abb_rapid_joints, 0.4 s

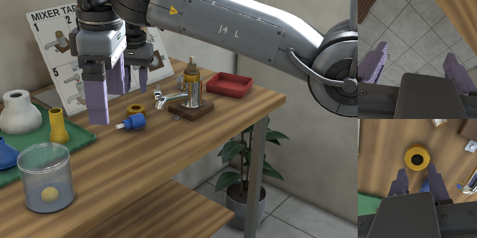R joints 20 18 -2 51 -43 -64 130, 491 -369 935, 1 -1 -100, -100 7 -1, 34. L joints 4 -2 -18 105 -3 -109 20, 427 114 1134, 0 0 -100, 0 -100 0, 94. Torso joints 745. Base. Camera 238 740 1453, 11 -87 -48, -99 -12 0
T_ROB_R: MoveAbsJ [19.8,18.3,-2.3,50.6,-42.9,-63.6,130.0], vmax, fine, tool0;
T_ROB_R: g_MoveTo 34.5;
T_ROB_L: MoveAbsJ [3.9,-2.2,-17.6,104.9,-2.8,-109.4,20.4], vmax, fine, tool0;
T_ROB_L: g_MoveTo 94.0;
Set_torso [744.9];
Set_base [0.0,0.0,0.0];

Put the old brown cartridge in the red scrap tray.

T_ROB_R: MoveAbsJ [22.3,24.6,-11.2,53.1,-59.2,-58.0,105.0], vmax, fine, tool0;
T_ROB_L: MoveAbsJ [4.0,-2.2,-17.7,105.0,-2.8,-109.4,20.4], vmax, fine, tool0;
Set_base [0.1,-0.1,0.0];
